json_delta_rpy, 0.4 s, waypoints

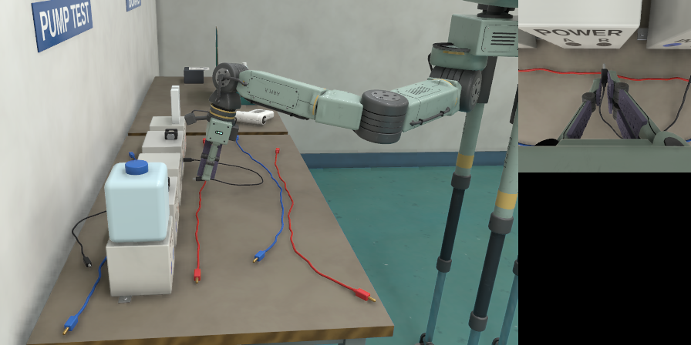R 846 116 55, 25 3 -97, 13 -99 0, 9. Base. Camera 700 1271 512, 1 -93 -36, -100 -2 2

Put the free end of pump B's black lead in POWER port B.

{"arm": {"position": {"x": 26.7, "y": 4.2, "z": -3.8}, "rotation": {"roll": -0.1, "pitch": -0.2, "yaw": 0.5}, "grip": 0.00}, "base": {"forward": -0.5, "left": -0.3, "turn_left": 0.0}}
